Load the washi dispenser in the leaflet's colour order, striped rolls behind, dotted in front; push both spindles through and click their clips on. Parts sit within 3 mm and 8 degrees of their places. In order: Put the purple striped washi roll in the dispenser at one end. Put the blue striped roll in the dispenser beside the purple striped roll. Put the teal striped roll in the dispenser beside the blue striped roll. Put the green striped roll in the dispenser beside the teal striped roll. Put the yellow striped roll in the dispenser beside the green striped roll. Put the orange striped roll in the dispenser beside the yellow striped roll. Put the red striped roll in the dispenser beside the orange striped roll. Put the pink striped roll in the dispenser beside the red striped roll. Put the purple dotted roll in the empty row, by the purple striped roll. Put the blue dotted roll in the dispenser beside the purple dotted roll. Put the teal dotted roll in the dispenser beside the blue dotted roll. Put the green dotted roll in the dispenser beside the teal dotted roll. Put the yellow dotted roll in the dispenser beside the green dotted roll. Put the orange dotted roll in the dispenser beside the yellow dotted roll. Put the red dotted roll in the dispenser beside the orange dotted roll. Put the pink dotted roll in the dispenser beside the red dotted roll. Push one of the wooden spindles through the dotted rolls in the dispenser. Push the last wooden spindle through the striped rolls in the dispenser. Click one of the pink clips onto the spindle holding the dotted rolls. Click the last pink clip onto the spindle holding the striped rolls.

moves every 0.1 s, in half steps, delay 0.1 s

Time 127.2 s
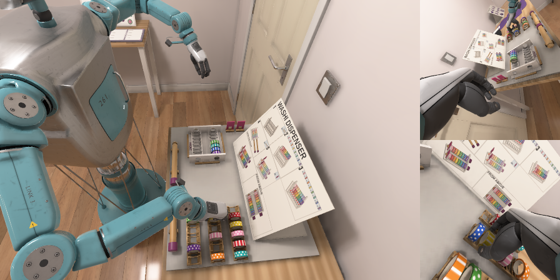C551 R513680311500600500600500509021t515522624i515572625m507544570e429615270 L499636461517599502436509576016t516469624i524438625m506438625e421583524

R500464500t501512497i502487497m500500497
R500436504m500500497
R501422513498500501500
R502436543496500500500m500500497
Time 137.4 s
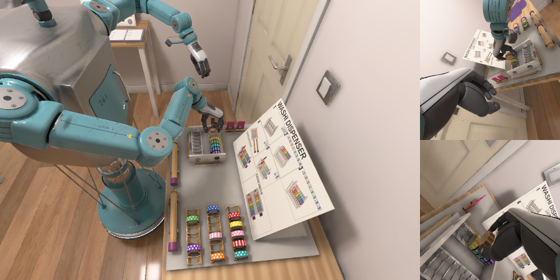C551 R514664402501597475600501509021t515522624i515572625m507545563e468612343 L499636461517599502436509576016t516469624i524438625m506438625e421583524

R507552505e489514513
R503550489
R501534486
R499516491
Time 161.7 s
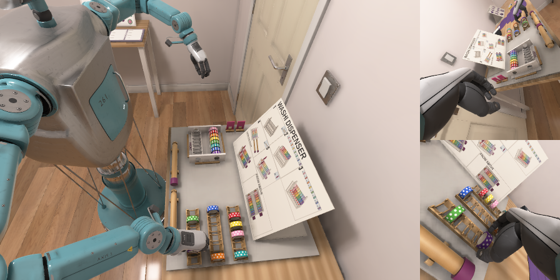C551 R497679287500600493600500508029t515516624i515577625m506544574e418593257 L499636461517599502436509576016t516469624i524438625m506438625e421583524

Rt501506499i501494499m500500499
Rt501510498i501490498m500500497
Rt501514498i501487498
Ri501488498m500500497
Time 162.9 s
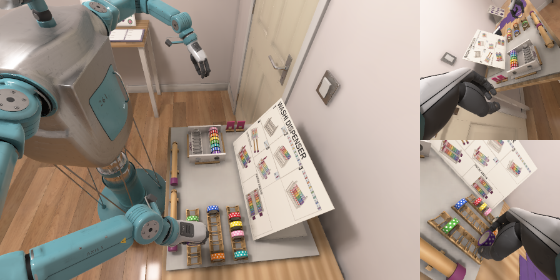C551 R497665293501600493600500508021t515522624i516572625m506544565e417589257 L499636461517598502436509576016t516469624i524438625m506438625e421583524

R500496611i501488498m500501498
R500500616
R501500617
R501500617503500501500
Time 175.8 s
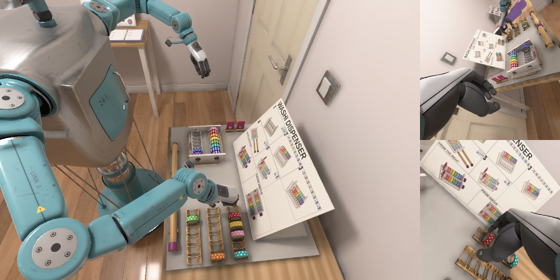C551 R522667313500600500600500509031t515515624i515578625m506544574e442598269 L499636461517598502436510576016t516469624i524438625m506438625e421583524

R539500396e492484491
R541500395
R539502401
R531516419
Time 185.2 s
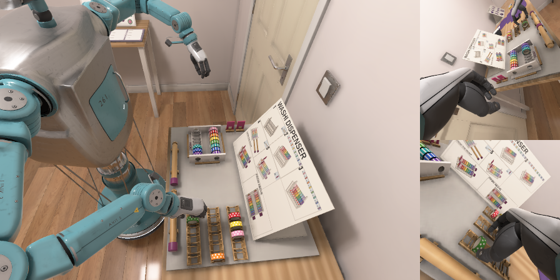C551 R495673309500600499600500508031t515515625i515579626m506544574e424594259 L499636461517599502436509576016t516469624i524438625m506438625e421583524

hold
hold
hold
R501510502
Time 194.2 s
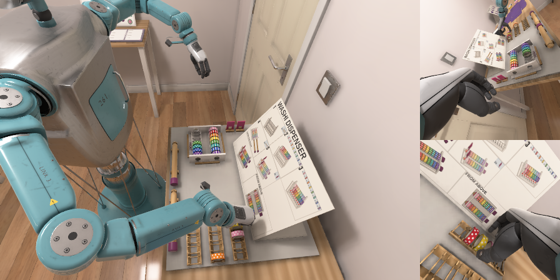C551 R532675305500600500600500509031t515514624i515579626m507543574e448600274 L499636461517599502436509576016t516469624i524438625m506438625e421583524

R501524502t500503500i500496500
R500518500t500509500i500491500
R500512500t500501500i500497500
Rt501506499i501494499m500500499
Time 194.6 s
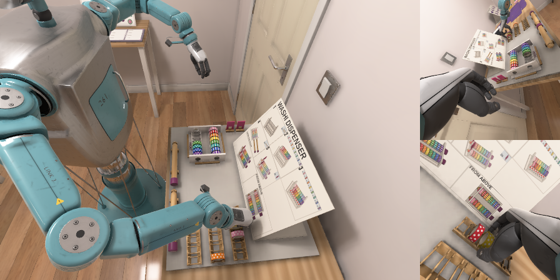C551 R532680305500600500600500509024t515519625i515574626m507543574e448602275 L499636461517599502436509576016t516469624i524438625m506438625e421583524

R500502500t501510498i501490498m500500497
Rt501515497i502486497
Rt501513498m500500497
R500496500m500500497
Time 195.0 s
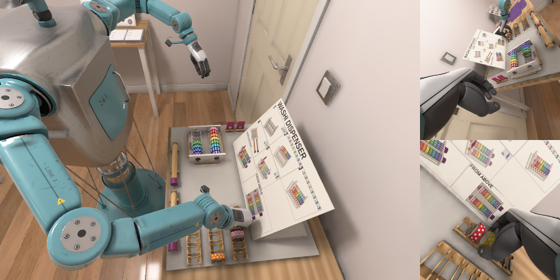C551 R532680305500600500600500509021t515521624i515572625m507543571e448602275 L499636461517599502436509576016t516469624i524438625m506438625e421583524

R500482500m500500497
R500464500m500500497
R499438503m500500497
R495424512
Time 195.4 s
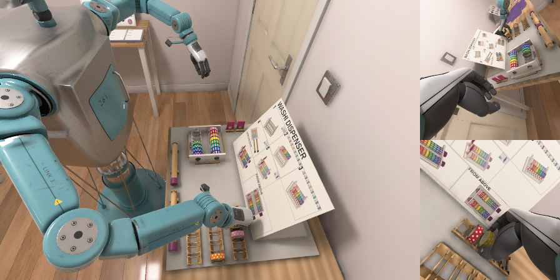C551 R532677305500600500600500509021t515521624i516572625m507543568e448600274 L499636461517599502436509576016t516469624i524438625m506438625e421583524

R485436539497500499500m500500497e498470489
R474462566494500501500
R466484589493500500500
R460496602493500500500m500501499
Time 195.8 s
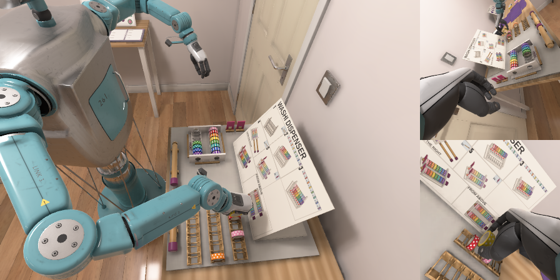C551 R529664315500600497600500509021t515521624i516572625m507543564e448596273 L499636461517599502436509576016t516469624i524438625m506438625e421583524

R458500606491500501500
R459498608491500501500e541516543
R460500609493500500500e545516553
R459500608493500500500e545520562
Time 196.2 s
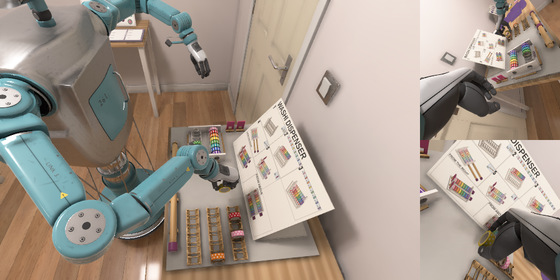C551 R520663337501600491600500509021t515521624i516572625m507544563e456600281 L499636461517599502436509576016t516469624i523438625m506438625e421583524

R457500609491500501500e546522571
R457500609491500501500e546524579
R459500608491500501500e542522589
R458500606491500501500e538520596
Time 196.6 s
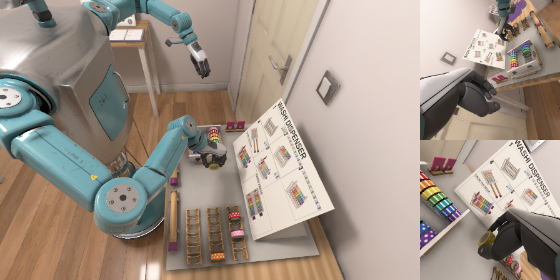C551 R511663360501599485600500509021t515521624i516572625m507544563e465604298 L499636461517599502436509576016t516469624i524438625m506438625e421583524

R459500608492500498500e532518602
R457500609492500498500e526518608
R458500606491500501500e516516611
R460500602491498501500e508512609
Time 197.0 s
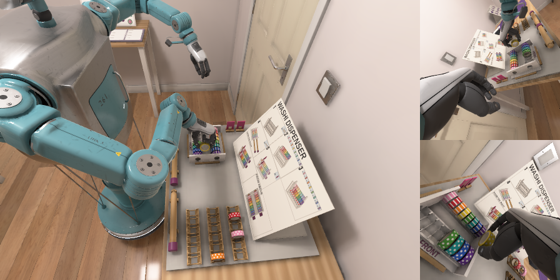C551 R502663382502598479600500508021t515521624i516572625m507544563e471608320 L499636461517599502436509576016t516469624i524438625m506438625e421583524

R466504585493498500500e501510592
R475514563495500499500e495512570
R487536529e491518536
R495552503e488522507
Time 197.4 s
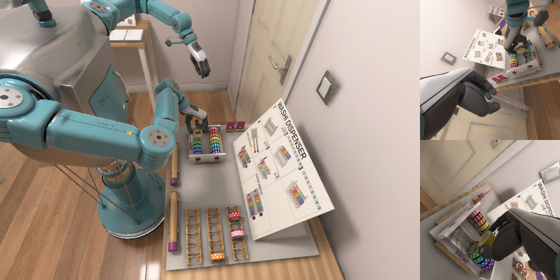C551 R496665398502597474600500509021t515521624i516572625m507544563e470611336 L499636461517599502436509576016t516469624i524438625m506438625e421583524

R500548488
R501532486
hold
hold
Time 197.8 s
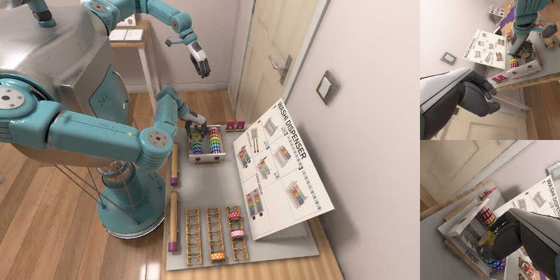C551 R495674396502597474600500509021t515521624i516572625m507544563e468614334 L499636461517599502436509576016t516469624i524438625m506438625e421583524

R500500500
hold
R501502497
R501510495498500501500
R500518493497500499500
R500514500
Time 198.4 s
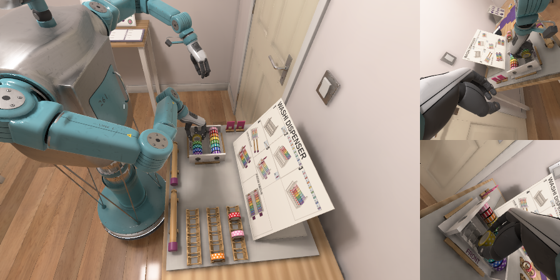C551 R496675396502596473600500509021t515521624i516572625m507544563e468615334 L499636461517599502436509576016t516469624i524438625m506438625e421583524

R500506507502500499500
R499502505508500502500
R499500498515500503500
R500500493522500501500
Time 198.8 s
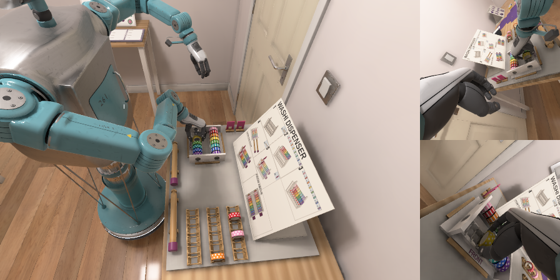C551 R495677396502597477600500509021t515521624i516572625m507544563e467616332 L499636461517599502436510576016t516469624i524438625m506438625e421583524

R499502491524500502500
R501502490525500504500
R501502490524500502500t501509498i500491498
R501506495514500501500t500503500i500497500e497502471
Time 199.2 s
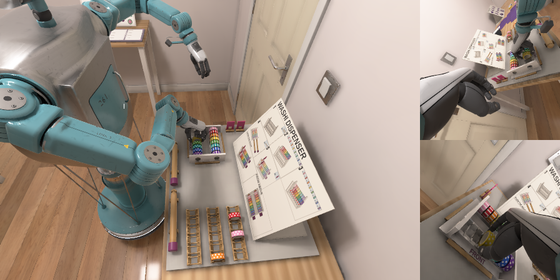C551 R495677395500600492600500509021t515521624i516572625m507544563e466617324 L499636461517599502436510576016t516469624i524438625m506438625e421583524

R499508498t500499500i500501500
R500506500t500499500i501501500
Rt500498500i500502500
Rt500498500i500502500
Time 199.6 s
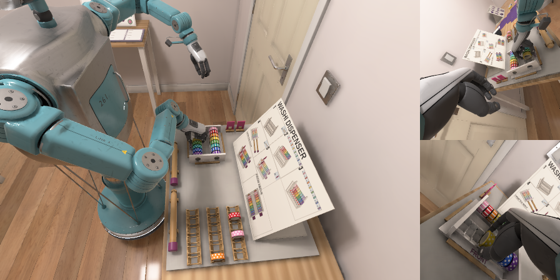C551 R495678395500600498600500509024t515519624i516574625m507544563e466618321 L499636461517599502436510576016t516469624i524438625m506438625e421583524

Rt500495500i500505500m500500502
Rt500496500i500504500m500499506
Rm500500506
R500498500m500500506
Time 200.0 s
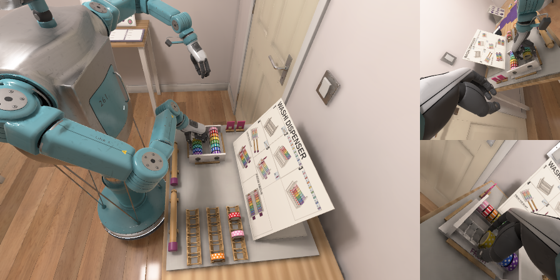C551 R495678395500600498600500509031t515515624i515578625m507544568e466618321 L499636461517599502436509576016t516469624i524438625m506438625e421583524

R501486495m500500505
R503470485
R504454467m500500502
R506446450m500500501
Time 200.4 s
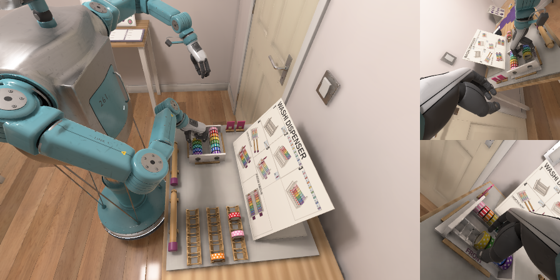C551 R496673391500600498600500509031t515515624i515578625m507544573e467615317 L499636461517599502436510576016t516469624i524438625m506438625e421583524

R513460427e496466426
R518482408e485468411
R518496397e473474402
R519500394501500502500e464476403
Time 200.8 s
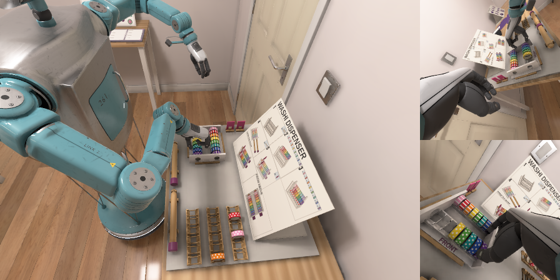C551 R499667373500600498600500509031t515515624i515578625m507544574e464609299 L499636461517599502436510576016t516469624i524438625m506438625e421583524

R519498394e458472409
R519500394e454470413
R519502394500500500500e449470421
R519502394e446470427
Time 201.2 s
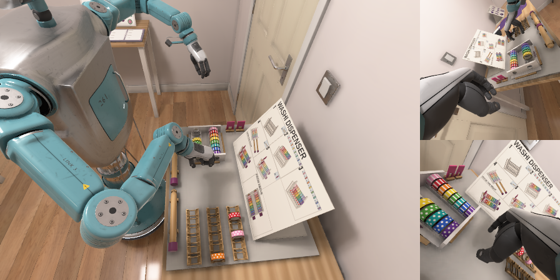C551 R503667351500600499600500509031t515515624i515578625m507544574e454603281 L499636461517599502436510576016t516469624i524438625m506438625e421583524

R521500393e446468435
R521500393e445468442
R519500394e445470449
R519500394502500499500e447472457
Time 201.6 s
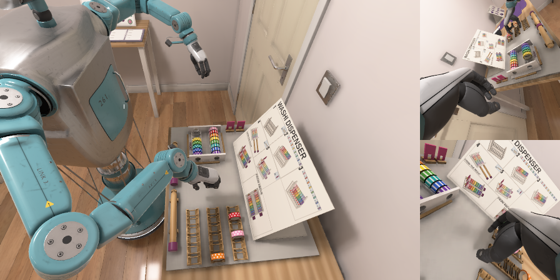C551 R507667328500600499600500509031t515515624i515578625m507544574e443597269 L499636461517599502436510576016t516469624i524438625m506438625e421583524

R521500393e450472462
R521500393
R519500394
R519500394
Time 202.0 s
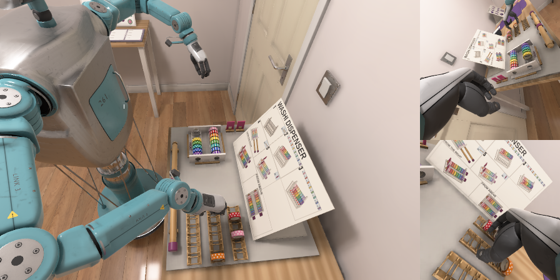C551 R511667306500600500600500509031t515515624i515578625m507544574e433592262 L499636461517599502436510576016t516469624i523438625m506438625e421583524

R519500394
R518502399
R514516418
R511528443500500500500
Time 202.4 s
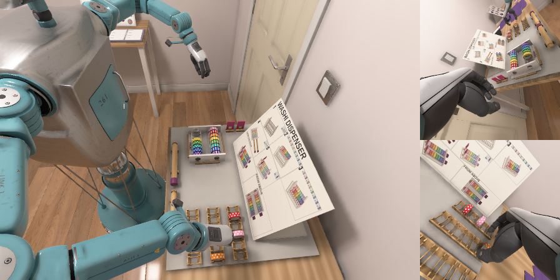C551 R515668285500600500600500509031t515515624i515578625m507544574e429590260 L499636461517599502436510576016t516469624i524438625m506438625e421583524

R505532469
R503526489
R501516497
R500506500
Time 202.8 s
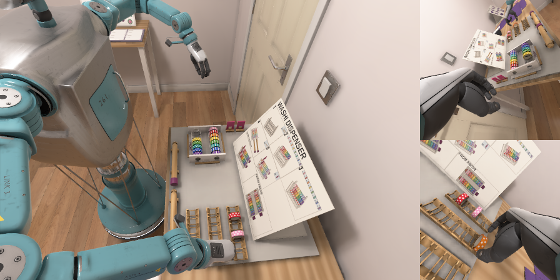C551 R516674281500600500600500509031t515515624i515578625m507544574e431591261 L499636461517599502436509576016t516469624i524438625m506438625e421583524

hold
hold
R500510500
R500522500
R500528500
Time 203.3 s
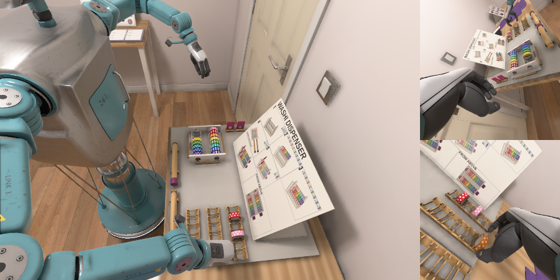C551 R516675281500600500600500509031t515515624i515578625m507544574e431592261 L499636461517599502436509576016t516469624i524438625m506438625e421583524

R500524500t500503500i500497500e510506506
R500518500t500509500i500492500e509502504
R500510500t500501500i500498500
Rt500505499i500495499m500500499
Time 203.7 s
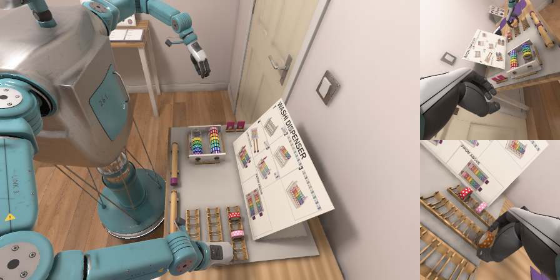C551 R516680281500600500600500509024t515519624i515574626m507544574e433593262 L499636461517599502436509576016t516469624i524438625m506438625e421583524

Rt501509498i501491498m500500497
Rt501514498i501487498
Rt501512498m500500497
R500498500t501512498i501488498m500500497
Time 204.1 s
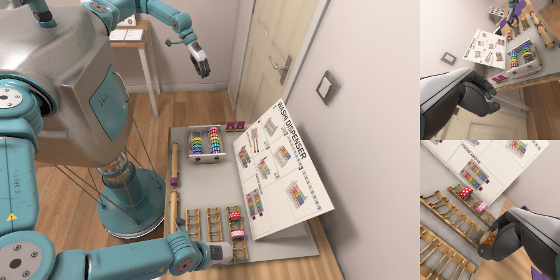C551 R516680281500600500600500509021t515521624i515572625m507544571e433593262 L499636461517599502436509576016t516469624i524438625m506438625e421583524

R500484500m500500497
R500464500t500512498m500500497
R500438504m500500497
R498424513
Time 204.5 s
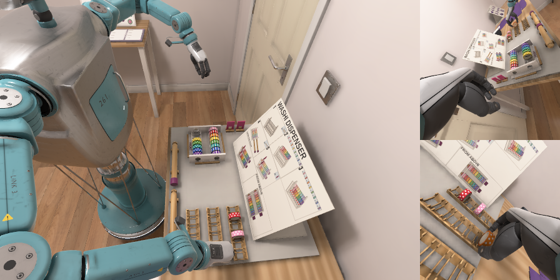C551 R516675281500600500600500509021t515521624i515572625m507544567e431591261 L499636461517599502436509576016t516469624i524438625m506438625e421583524

R493436539498500501500t501512498m500500497
R489462569496500500500
R485482594493500500500
R482496608493500500500m500501499
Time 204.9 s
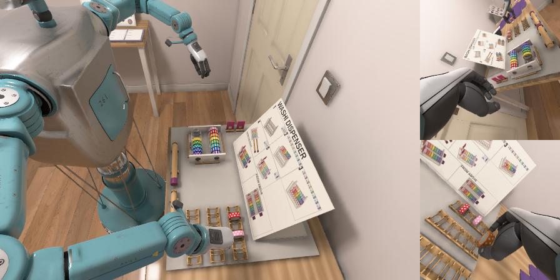C551 R514664291500600497600500509021t515522624i515572625m507544564e430589260 L499636461517599502436509576016t516469624i524438625m506438625e421583524

R480500613493500500500e543512521
R480500613496500500500
R482498612496500500500
R480502613494500501500
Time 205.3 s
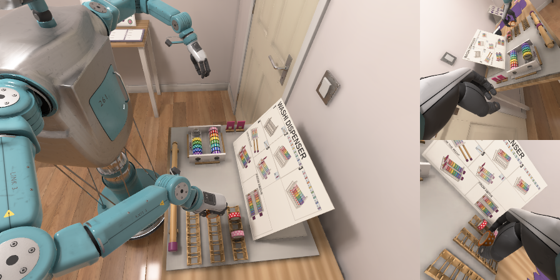C551 R510663315501600493600500509021t515522624i515572625m507545563e440593266 L499636461517599502436509576016t516469624i524438625m506438625e421583524

R481500615493500500500
R481500615493500500500e570526564
R480500613493500500500e570524573
R480498613493500500500e569524582
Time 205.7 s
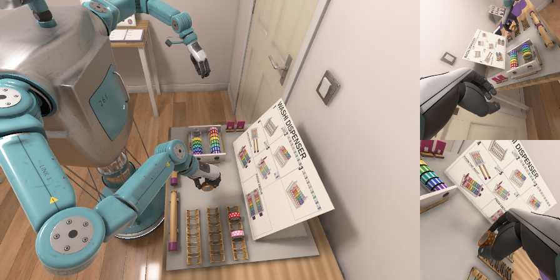C551 R506663339501599488600500509021t515522624i515572625m507545563e454598279 L499636461517599502436509576016t516469624i523438625m506438625e421583524

R480500613493500500500e564524590
R480500613493500500500
R480500613493498500500
R480500613493498500500
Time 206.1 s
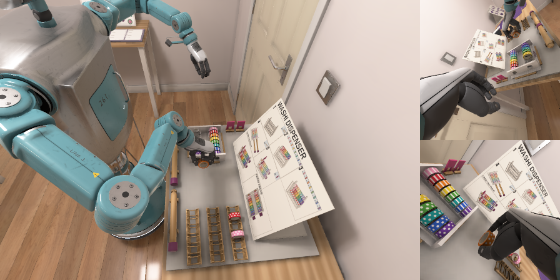C551 R502663363501598483600500508021t515522624i515572625m507545563e466604300 L499636461517599502436509576016t516469624i524438625m506438625e421583524

R480500613495500499500e533516615
R480500613495500499500e526510619
R481498611495500499500e514508619
R481500606493500500500e502510615
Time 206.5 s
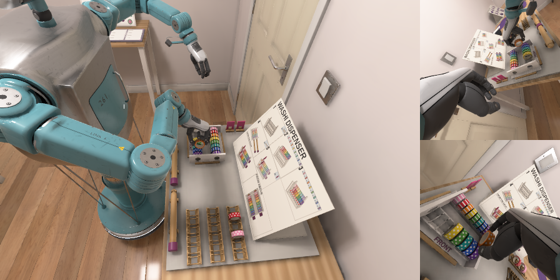C551 R499663383502598478600500509021t515522624i515572625m507545563e471606318 L499636461517599502436509576016t516469624i524438625m506438625e421583524

R485504590e492514597
R488514567497500499500e483528570
R495536531e478540534
R498552501e473550504
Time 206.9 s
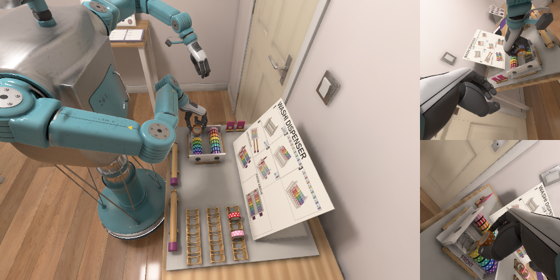C551 R495664402502597474600500508021t515522624i515572625m507545563e470610339 L499636461517599502436509576016t516469624i524438625m506438625e421583524

R500546488e477544488
R499532487e483532487
R501516490
hold
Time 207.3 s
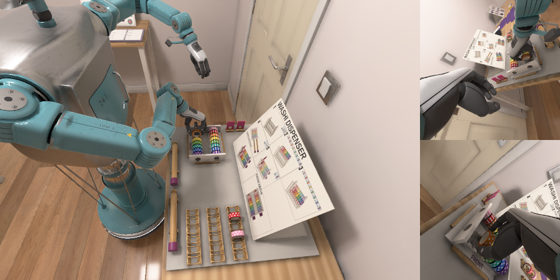C551 R495674401502597474600500508021t515522624i515572625m507545563e465619338 L499636461517599502436509576016t516469624i524438625m506438625e421583524

R500500500
hold
R500502500
R500510496498498501500
R499518494
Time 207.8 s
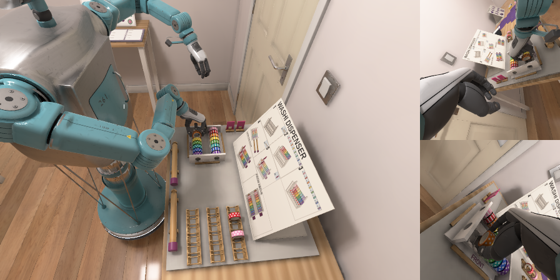C551 R495674401502597475600500509021t515522624i515572625m507545563e465619338 L499636461517599502436509576016t516469624i524438625m506438625e421583524

R500514500500498500500
R501504506503498501500
R500500504509500499500
R499502498514500501500
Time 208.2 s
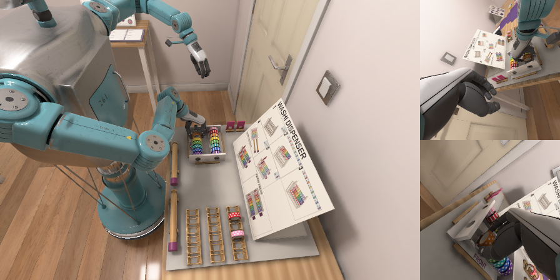C551 R495676401502597475599500510021t515522624i515572625m507545563e464620338 L499636461517599502436509576016t516469624i523438625m506438625e421583524

R500502493522500501500
R501502490527500503500
R500502488527500503500
R501502490523500503500t501509498i501491498
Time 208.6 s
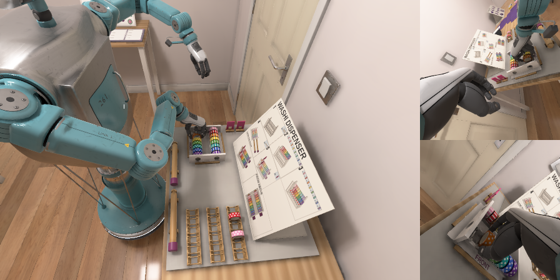C551 R495677400501600491600500510021t515522624i515572625m507545563e463623327 L499636461517599502436510576016t516469624i524438625m506438625e421583524

R500506496513500502500t500503500i500497500
R499508498t500499500i500501500
R500506500t500499500i500501500
Rt500498500i500502500
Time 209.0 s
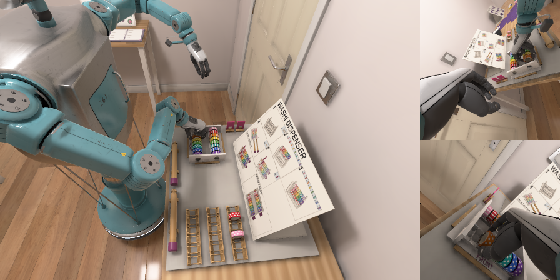C551 R495678399500600499600500510024t515520624i515573625m507545563e462624324 L499636461517599502436509576016t516469624i524438625m506438625e421583524

Rt500498500i500502500
Rt500495500i500505500m500500502
Rm500499506
Rt500497500m500498507
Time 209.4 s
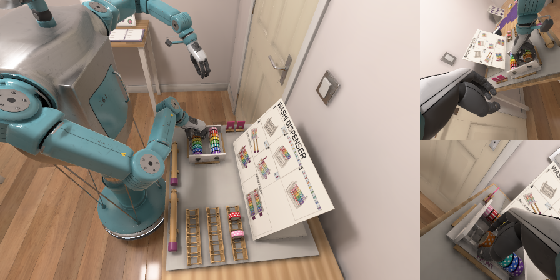C551 R495678400500600499600500510028t515517624i515576625m507545564e462624324 L499636461517599502436509576016t516469624i524438625m506438625e421583524

R501498497m500499507
R500486493m500500505
R503472485
R507454468e512476465
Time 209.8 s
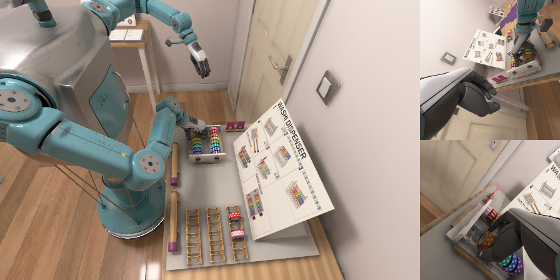C551 R495676399500600499600500510031t514514624i515579625m507543573e462623322 L499636461517599502436509576016t516469624i524438625m506438625e421583524

R513444451m500500501e514468448
R526460429e505470430
R536484412e494476418
R542496401e484476412
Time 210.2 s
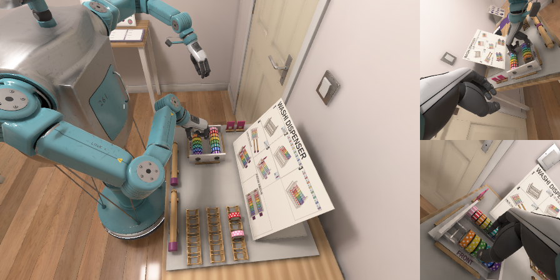C551 R499667387500600499600500510031t514514624i515579625m507543574e463617309 L499636461517599502436510576016t516469624i523438625m506438625e421583524

R544500400e478476415
R545500399e474474420
R545500399500502500500e473472426
R545500399
